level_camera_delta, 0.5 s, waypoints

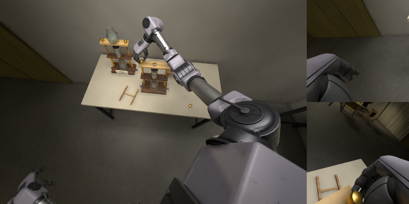R -80 584 563, -1 100 -2, -92 -2 -40, 19, tips 15 32 123, 22 66 125, 5 65 125, -12 61 122, -31 61 110. L -600 737 -144, 0 100 0, 81 0 -59, 96, tips 15 12 123, 26 -105 124, 5 -106 125, -16 -106 122, -40 -102 103. Base. Camera 932, 0 92 39, 100 0 0

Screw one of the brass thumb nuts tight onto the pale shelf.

R500506500500504500485t503516495i499486496m500497499r500500500l499500500 L500500500 B500500500
